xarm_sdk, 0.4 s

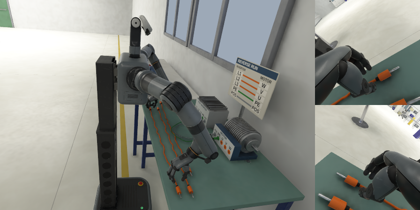R 277 -443 54, 0 -13 -99, -100 -4 1, 32, tips 17 23 124, 26 71 124, 6 71 125, -13 40 67. L 217 361 52, -2 12 -99, 99 10 -1, 31, tips 17 -23 124, 26 -71 124, 6 -70 124, -13 -40 67. Base. Camera 27 -1107 784, 15 89 -43, 99 -12 9
right.set_servo_cartesian([277.3, -443.4, 53.7, 179.5, -7.2, -87.4])
right.set_gripper_position(280)
right.move_thumb(16.8, 22.8, 123.6)
right.move_index(25.7, 70.9, 124.4)
right.move_middle(5.6, 71.0, 124.7)
right.move_ring(-13.1, 40.5, 66.8)
left.set_servo_cartesian([217.0, 360.6, 52.1, -179.6, -6.9, 95.8])
left.set_gripper_position(277)
left.move_thumb(16.9, -22.9, 123.6)
left.move_index(25.7, -70.9, 124.4)
left.move_middle(5.6, -70.4, 124.4)
left.move_ring(-13.1, -40.0, 66.5)
base.move(0.0, 0.0, 0.0)

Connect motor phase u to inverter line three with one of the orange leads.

right.set_servo_cartesian([276.4, -459.8, 22.0, 179.5, -7.2, -87.3])
right.set_gripper_position(281)
right.move_thumb(16.9, 22.6, 123.6)
right.move_index(25.5, 70.9, 124.3)
right.move_middle(5.6, 71.1, 124.7)
right.move_ring(-13.3, 39.9, 66.3)
left.set_servo_cartesian([213.4, 380.8, 22.7, -179.6, -6.9, 95.7])
left.move_thumb(17.0, -22.8, 123.6)
left.move_index(25.5, -71.0, 124.4)
left.move_middle(5.6, -70.4, 124.3)
left.move_ring(-13.3, -39.9, 66.6)
